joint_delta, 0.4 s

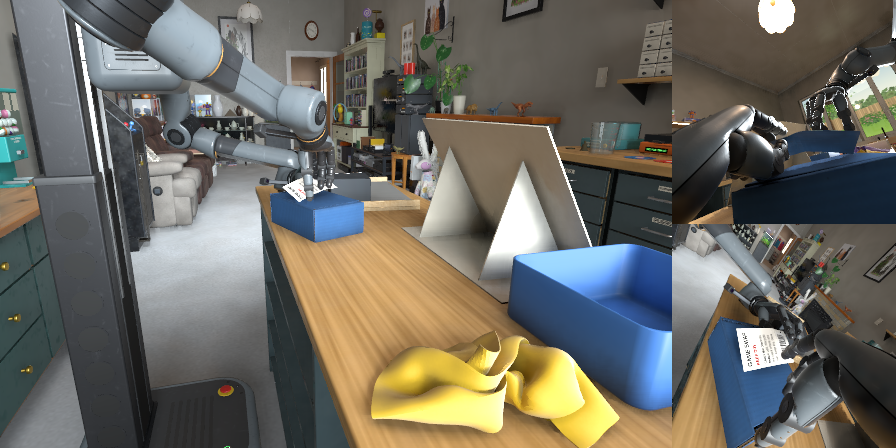R joints 2 78 -41 137 64 -24 -16, 386 -132 927, 11 22 -97, 42 88 25, 67, tips 17 -7 124, 29 102 125, 6 51 124, -13 51 121. L joints -3 26 -21 90 135 -57 -93, 420 13 888, 10 -91 -40, -39 33 -86, 20, tips 25 -66 109, 29 -102 125, 6 -104 125, -13 -40 66. Torso joints 748. Base. Camera 194 -1040 1096, 25 93 -27, 97 -26 -1

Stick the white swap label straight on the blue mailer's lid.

R501500500500501500500497t500503500i500500500m500500500r500500500 L501499500497499499499501t500500500i500498499m500499501r500500500
